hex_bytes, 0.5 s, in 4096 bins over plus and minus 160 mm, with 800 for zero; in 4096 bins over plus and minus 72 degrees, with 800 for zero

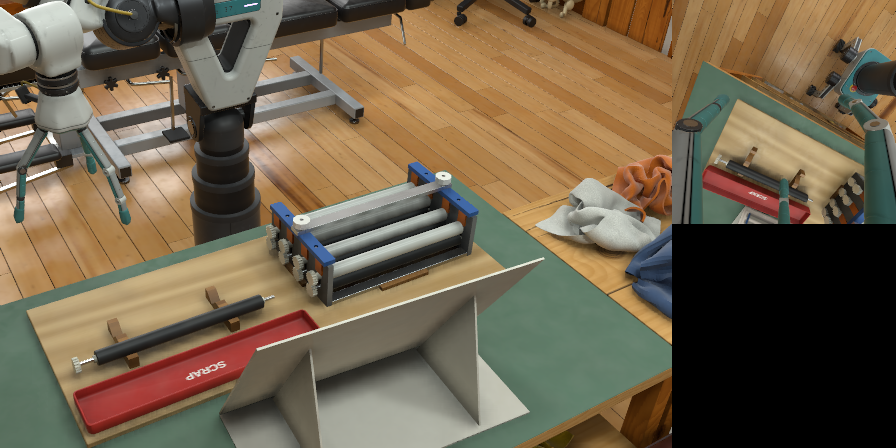R -388 792 1155, 1 100 1, 86 -1 51, 175, tips 0 -96 200, 83 48 200, -83 48 200. Base. Camera 958, 2 58 81, 100 -4 0

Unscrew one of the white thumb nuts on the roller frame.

7FB8517DE80D8008000008008008008008008008008008007F982B802
